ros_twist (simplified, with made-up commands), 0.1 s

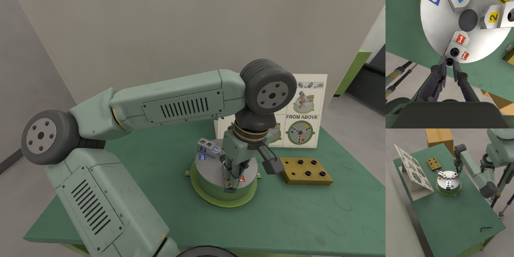R 483 -38 148, 0 0 -100, 61 -79 0, 14. Base. Camera 239 20 485, 76 18 -63, 23 -97 0

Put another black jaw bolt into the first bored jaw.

twist: {linear: {x: 0.000, y: 0.002, z: -0.003}, angular: {x: 0.00, y: 0.00, z: 0.00}}
gripper: {position: 0.024}
cmd_vel: {linear: {x: 0.000, y: 0.000}, angular: {z: 0.00}}
